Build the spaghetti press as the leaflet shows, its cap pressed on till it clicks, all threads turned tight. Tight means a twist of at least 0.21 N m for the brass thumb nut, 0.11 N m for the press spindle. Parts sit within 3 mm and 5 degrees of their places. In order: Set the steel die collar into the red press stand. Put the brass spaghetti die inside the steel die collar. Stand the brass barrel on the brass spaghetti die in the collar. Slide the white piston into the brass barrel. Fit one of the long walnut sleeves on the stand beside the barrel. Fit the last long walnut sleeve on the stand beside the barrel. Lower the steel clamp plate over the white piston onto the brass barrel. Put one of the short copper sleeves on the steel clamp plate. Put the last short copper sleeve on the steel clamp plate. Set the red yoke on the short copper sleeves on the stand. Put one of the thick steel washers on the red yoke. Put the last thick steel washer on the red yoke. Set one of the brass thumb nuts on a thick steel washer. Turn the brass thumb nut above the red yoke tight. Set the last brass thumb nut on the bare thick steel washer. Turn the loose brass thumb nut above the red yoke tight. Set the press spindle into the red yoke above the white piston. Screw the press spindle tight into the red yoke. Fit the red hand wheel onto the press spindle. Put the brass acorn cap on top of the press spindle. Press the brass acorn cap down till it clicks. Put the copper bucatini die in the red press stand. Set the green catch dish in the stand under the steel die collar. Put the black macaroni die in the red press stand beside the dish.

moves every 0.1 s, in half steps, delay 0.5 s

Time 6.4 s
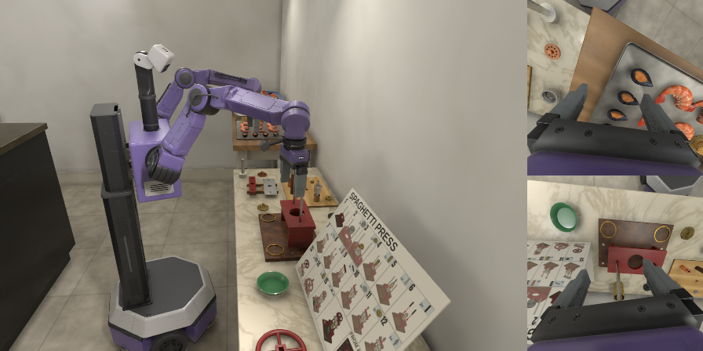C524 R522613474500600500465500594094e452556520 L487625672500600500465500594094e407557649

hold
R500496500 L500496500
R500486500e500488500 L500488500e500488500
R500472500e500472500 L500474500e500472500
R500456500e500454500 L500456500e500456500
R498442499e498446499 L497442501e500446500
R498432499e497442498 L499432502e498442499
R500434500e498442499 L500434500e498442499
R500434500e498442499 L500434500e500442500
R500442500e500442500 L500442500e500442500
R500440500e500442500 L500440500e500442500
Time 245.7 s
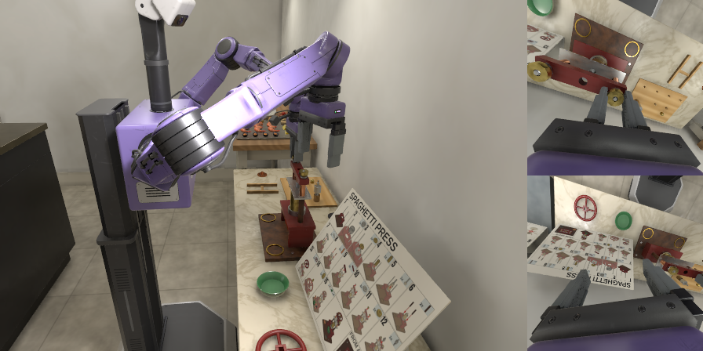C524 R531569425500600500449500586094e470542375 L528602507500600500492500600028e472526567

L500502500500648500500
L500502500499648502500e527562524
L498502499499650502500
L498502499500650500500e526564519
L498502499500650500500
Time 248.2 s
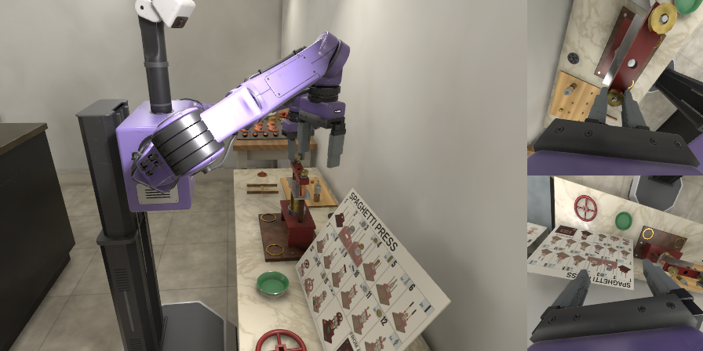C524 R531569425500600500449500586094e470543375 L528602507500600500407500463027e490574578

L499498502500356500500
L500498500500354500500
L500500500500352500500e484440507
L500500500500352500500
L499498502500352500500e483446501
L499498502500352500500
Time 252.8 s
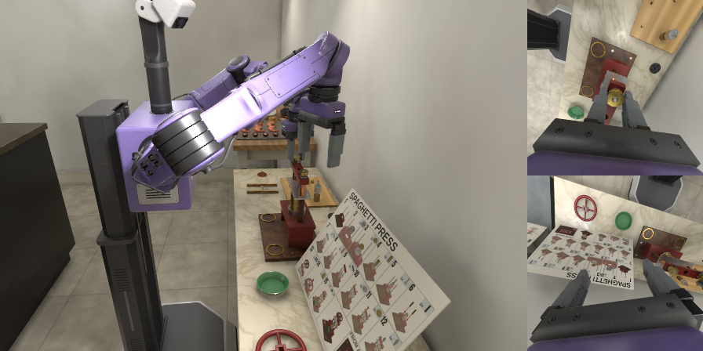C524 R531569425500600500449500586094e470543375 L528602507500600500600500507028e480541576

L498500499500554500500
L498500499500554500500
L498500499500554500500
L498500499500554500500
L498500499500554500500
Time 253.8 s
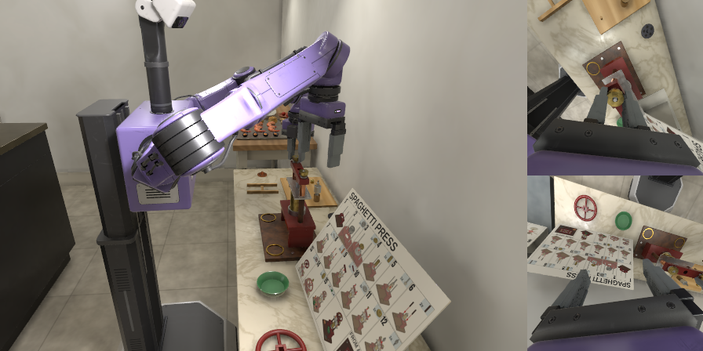C524 R531569425500600500449500586094e470543375 L528602507501600500578500438028e484550579

L497500501500556500500
L497500501500554500500
L497500501500554500500e509526501
L497500501500554500500
L497500501500554500500
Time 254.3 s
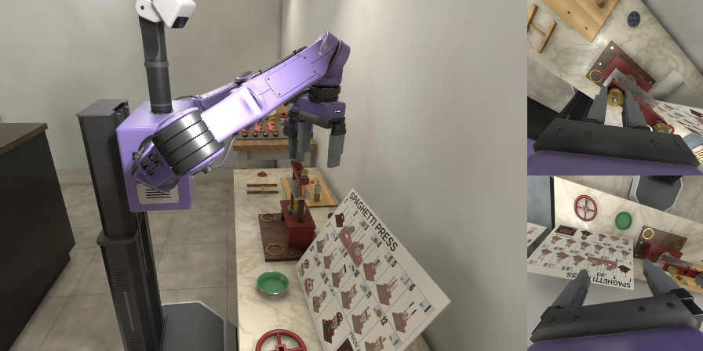C524 R531569425500600500449500586094e470543375 L528602507501600500546500411028e485554580

L497500501500554500500
L497500501500556500500
L497500501500556500500e507526500
L497500501500554500500
L497500501500544500500
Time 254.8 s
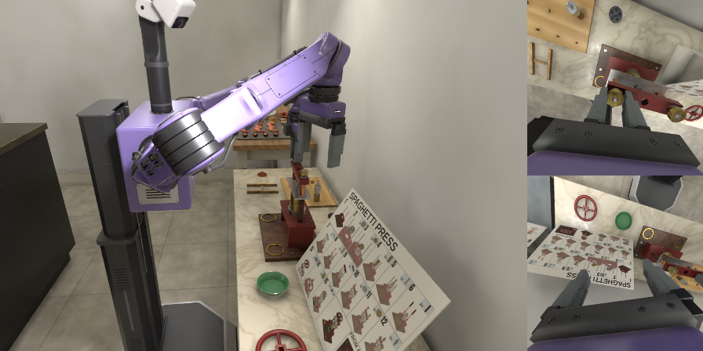C524 R531569425500600500449500586094e470543375 L528602507500600500515499401028e487558580

L497500501500534500500
L499500502500494500500
hold
hold
hold
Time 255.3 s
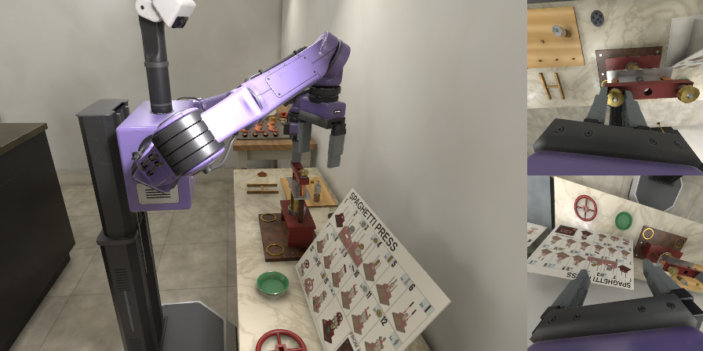C524 R531569425500600500449500586094e470543375 L528602507500600499476499403028e488563580

hold
L500498500500514500500
L500498500502528501500
L500498500502530501500
hold
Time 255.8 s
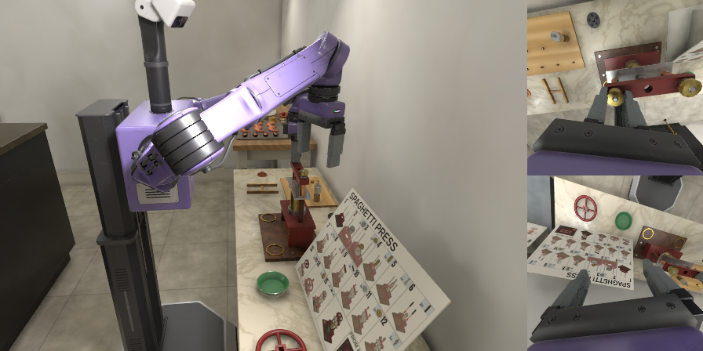C524 R530569425500600500449500586094e470543375 L528602507500600499478499402028e488562580

hold
hold
hold
hold
hold
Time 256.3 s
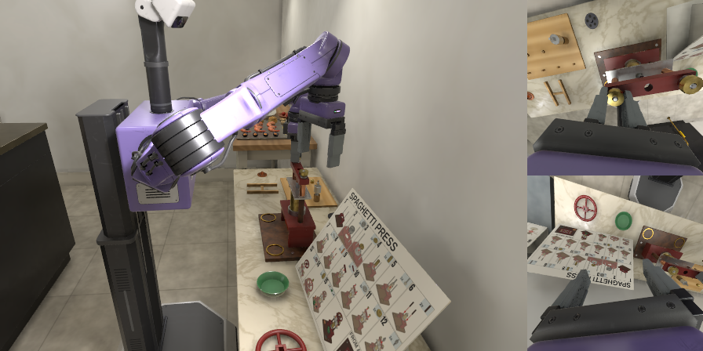C524 R531569425500600500449500586094e470543375 L528602507500600500469500405028e488563580

hold
hold
L499498502500504500510
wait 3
L500492500500498500500
L500476500500496500500e498492499
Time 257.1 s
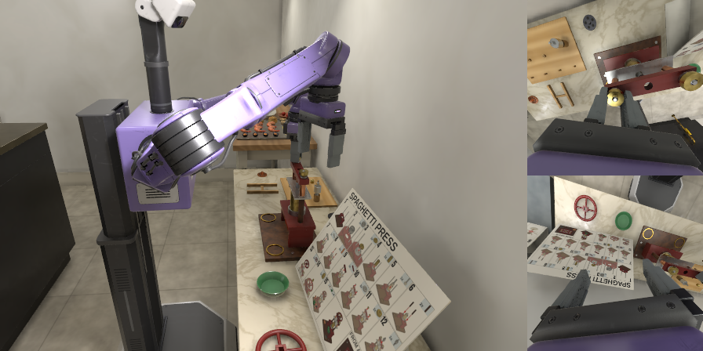C524 R531569425500600500449500586094e470543375 L528602507500600500466500406038e488563580

L502456501500482500500
L503438507500464500500
L514442523500442500500
L529462549500428500500
L543488574500420500503e477478533
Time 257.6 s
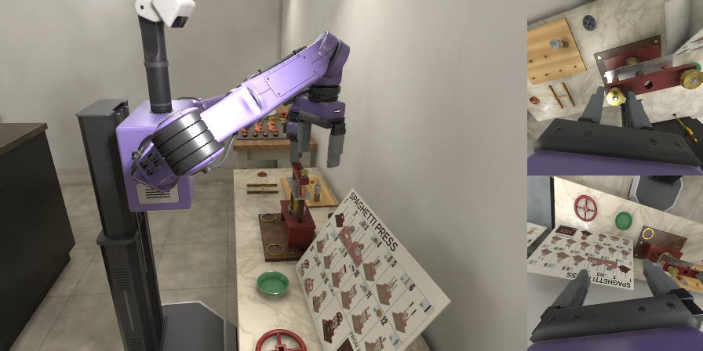C524 R531569425500600500449500586094e470543375 L528601508500600500466500406038e488562580

L554508591500418500500e477496540
L558524595500418500503
L556536592500418500500
L552548587500418500500
L547560579501418498500e490520531
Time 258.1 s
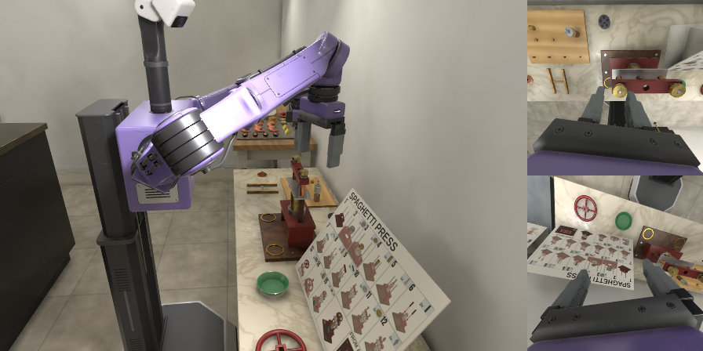C524 R530569425500600500449500586094e470543375 L532592515500600500507500400041e485554581

L543574571501418498503e492524528
L540586565500418500500e497532524
L537594561500418500500e497532520
L536596560500418500500e498534518
L534598559501418498503e500534514
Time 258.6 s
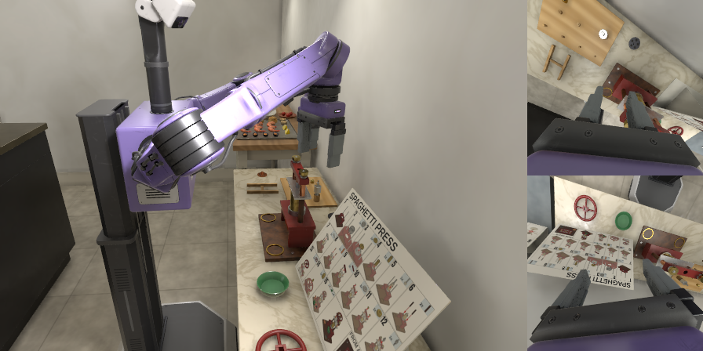C524 R531569425500600500449500586094e470543375 L542599531500600500555500416042e481555588

L535598557501418498500e504534509
L534596554500420500500e504534505
L531592552500424500500e506532501
L526580542500438500500e506526499
L517566529501458498500e504524500
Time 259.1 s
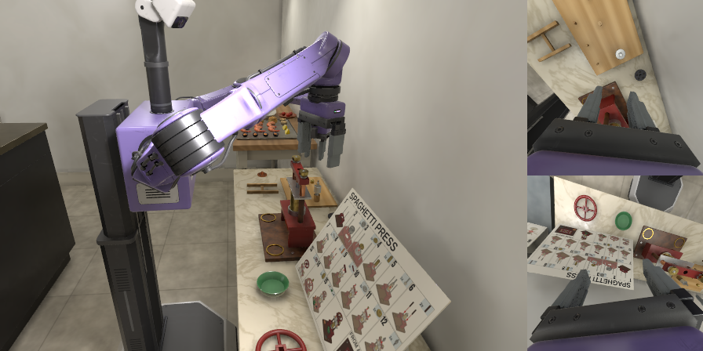C524 R531569425500600500449500586094e470543375 L549617543500600500591500459048e481562592

L509546515501478498500
L503528507
hold
hold
hold
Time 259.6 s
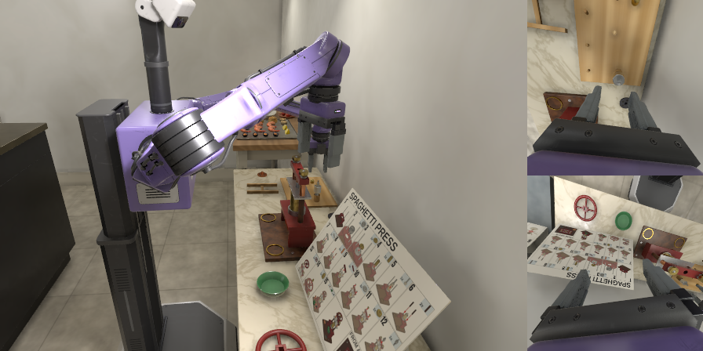C524 R531569425500600500449500586094e470543375 L555634553500600500600500506048e482568592

L500500500
hold
hold
hold
L500500500
hold
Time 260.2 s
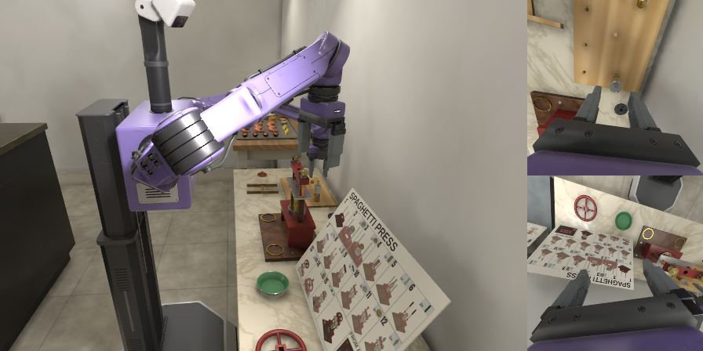C524 R531569425500600500449500586094e470543375 L556638554500600500600500510048e482569592

hold
L502512497
L503526495
L503542495
L502554497
L503560499
L501562498
L501554498
L498544499
L500528500
L500516500
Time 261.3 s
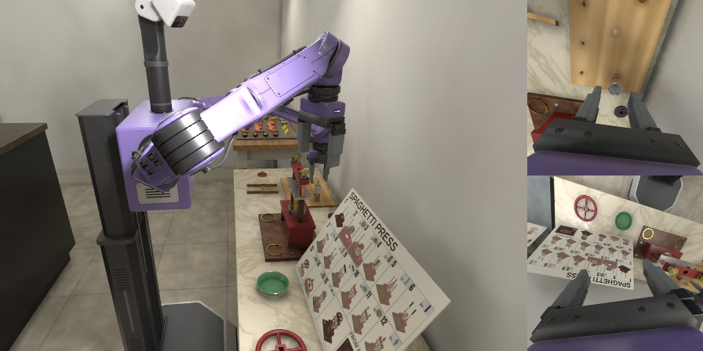C524 R531569425500600500449500586094e470543375 L556646553500600500600500510048e484572591

hold
hold
L500500500
L500500500500500500460
L500500500500500500460
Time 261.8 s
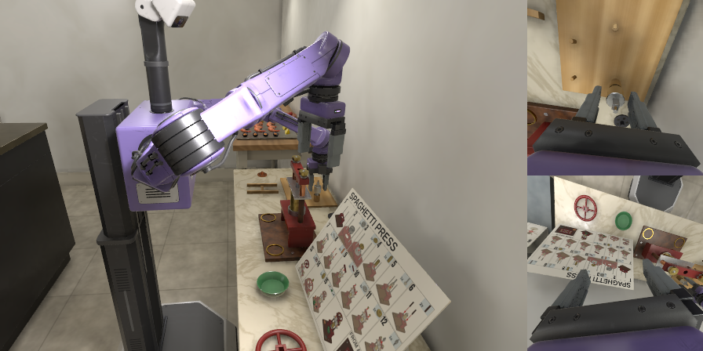C524 R531569425500600500449500586094e470543375 L556654553500600500600500510048e485576590

L500500500500500500463
hold
hold
hold
L500484500
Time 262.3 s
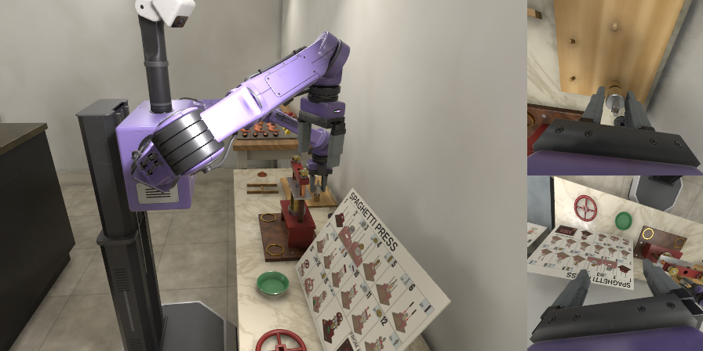C524 R531569425500600500449500586094e470543375 L556654553500600500600500510029e485576590

L500466500
L500434500
L498408499
L499384490e493450503
L499372476499496502500
L499376460499478502500
L501384442500456500500
L500398425500436500500
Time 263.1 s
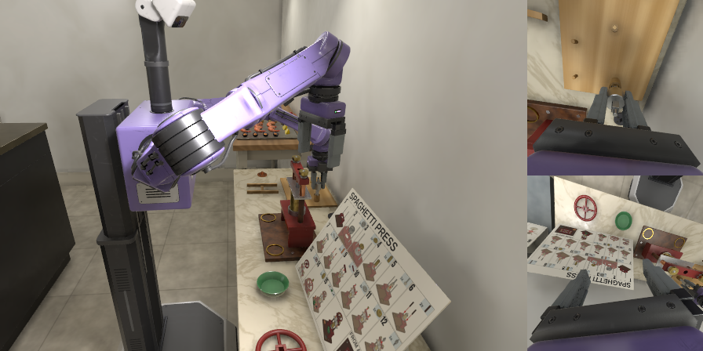C524 R531569425500600500449500586094e470543375 L556647552500600500600500510029e484572590

L500408410500426500500e514440440
L494416400500422500500e514444433
L490420395500420500500
L483422395500420500500
L475424397500420500500
